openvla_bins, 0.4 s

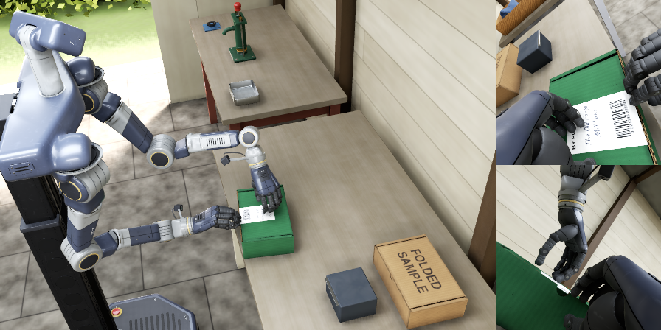R -43 190 1765, 89 31 33, 45 -73 -52, 24, tips 15 28 124, 21 67 126, 4 67 125, -12 66 121, -27 68 110. L 49 132 1786, 4 72 69, -42 -61 67, 42, tips 15 -17 124, 21 -74 125, 4 -75 125, -12 -77 122, -27 -80 109. Base. Camera 1314, -8 -78 -62

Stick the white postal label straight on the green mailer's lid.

128 128 128 128 128 128 21 128 128 128 128 127 128 128 127 129 128 128 128 128 128 128 129 128 128 128 128 128 133 128 128 128 128 127 128 127 127 128 128 128 128 128 128 128 128 128 128
